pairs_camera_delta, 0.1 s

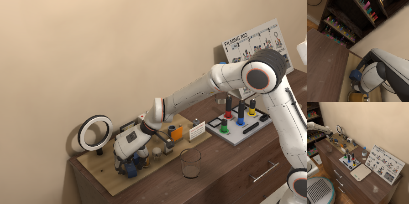R -85 257 1460, 0 70 71, -94 25 -24, 28, tips 21 32 177, 21 101 179, 9 62 105, -14 57 94, -30 55 84. Base. Camera 1862, -7 -83 -55

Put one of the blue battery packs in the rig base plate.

position x=+0 y=+1 z=+1 rotation rx=+0.0 ry=+0.0 rz=+0.1 grip=+1 thumb thumb_x=+0 thumb_y=+0 thumb_z=+0 index index_x=+0 index_y=+0 index_z=+0 middle middle_x=+0 middle_y=+0 middle_z=+0 ring ring_x=+0 ring_y=+1 ring_z=-1 little little_x=+0 little_y=+0 little_z=+0
